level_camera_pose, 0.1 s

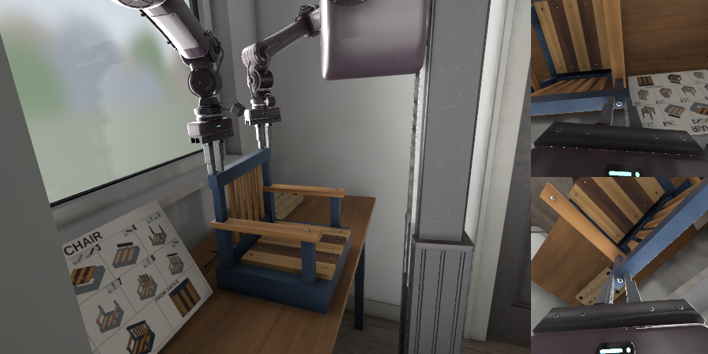R -17 196 1040, 0 100 -1, -91 -1 -41, 19. L -140 195 766, 0 100 0, -57 0 -82, 19. Base. Camera 546, -2 29 96, 100 7 0
R496549510500600499409499459019 L465549442500600500443500418019 B500500500

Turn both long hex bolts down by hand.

R496549510500600499409499459000 L465549442500600500444500417000
